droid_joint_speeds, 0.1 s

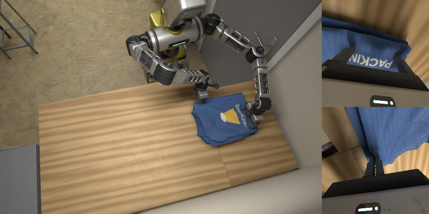R joints 114 -7 -123 104 -90 57 30, 371 58 69, 29 -2 -96, 94 -19 29, 4. L joints 81 37 -86 62 -96 85 108, 567 286 58, 1 0 -100, 99 -12 1, 110. Torso joints 375. Base. Camera 748 -375 1223, -34 16 -93, 36 93 3

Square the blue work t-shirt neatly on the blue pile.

[0.00, 0.03, 0.00, 0.05, 0.00, -0.02, 0.07, 1.00, 0.00, 0.00, 0.00, -0.01, 0.00, 0.00, 0.00, 0.00, 0.000, 0.000, 0.000, 0.00]
